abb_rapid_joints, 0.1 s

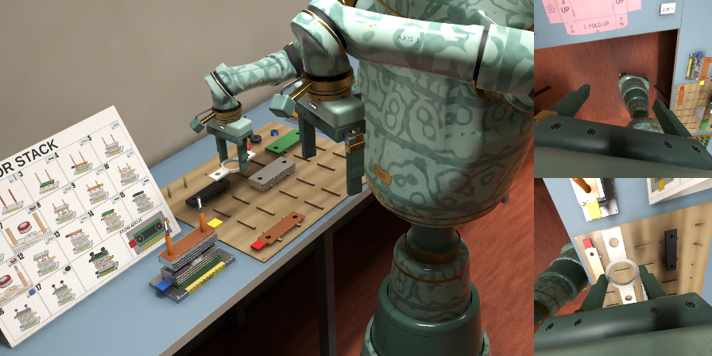R joints 2 50 -7 121 100 -132 57, 322 -363 189, -1 -1 -100, 35 -94 1, 55. L joints 132 47 -110 99 158 -119 89, 427 254 527, 0 0 -100, 0 -100 0, 110. Torso joints 474. Base. Camera 880 987 1068, -36 -76 -54, -88 47 -8
T_ROB_R: MoveAbsJ [2.2,49.7,-7.5,121.0,99.6,-132.4,56.7], vmax, fine, tool0;
T_ROB_R: g_MoveTo 55.1;
T_ROB_L: MoveAbsJ [132.2,46.9,-110.2,98.8,157.9,-118.6,88.8], vmax, fine, tool0;
T_ROB_L: g_MoveTo 110.0;
Set_torso [473.6];
Set_base [0.0,0.0,0.0];

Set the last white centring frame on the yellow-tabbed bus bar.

T_ROB_R: MoveAbsJ [20.3,46.3,-20.4,113.8,105.3,-138.6,65.0], vmax, fine, tool0;
T_ROB_R: g_MoveTo 50.4;
T_ROB_L: MoveAbsJ [132.2,47.0,-110.1,98.8,157.9,-118.6,88.7], vmax, fine, tool0;
